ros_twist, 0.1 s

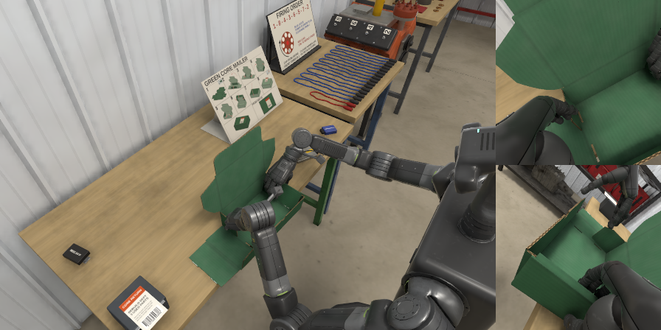R 561 -112 833, 5 6 -100, 6 100 7, 30, tips 17 29 123, 21 74 125, 4 74 125, -13 72 121, -27 69 109. L 522 126 895, -14 -20 -97, -99 6 13, 96, tips 15 12 123, 21 -106 124, 4 -106 125, -13 -106 122, -28 -104 102. Base. Camera 152 605 1796, 43 -56 -71, -79 -61 0

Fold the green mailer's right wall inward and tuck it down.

right_twist: {linear: {x: 0.000, y: 0.000, z: 0.000}, angular: {x: 0.00, y: 0.00, z: 0.00}}
right_gripper: {position: 0.031}
right_thumb: {thumb_x: 0.000, thumb_y: -0.012, thumb_z: -0.007}
right_index: {index_x: 0.000, index_y: 0.017, index_z: 0.001}
right_middle: {middle_x: 0.000, middle_y: 0.022, middle_z: 0.002}
right_ring: {ring_x: 0.000, ring_y: 0.000, ring_z: 0.000}
right_little: {little_x: 0.000, little_y: 0.011, little_z: 0.000}
left_twist: {linear: {x: 0.000, y: 0.000, z: 0.000}, angular: {x: 0.00, y: 0.00, z: 0.00}}
left_gripper: {position: 0.096}
left_thumb: {thumb_x: 0.000, thumb_y: 0.000, thumb_z: 0.000}
left_index: {index_x: 0.000, index_y: 0.000, index_z: 0.000}
left_middle: {middle_x: 0.000, middle_y: 0.000, middle_z: 0.000}
left_ring: {ring_x: 0.000, ring_y: 0.000, ring_z: 0.000}
left_little: {little_x: 0.000, little_y: 0.000, little_z: 0.000}
cmd_vel: {linear: {x: 0.000, y: 0.000}, angular: {z: 0.00}}
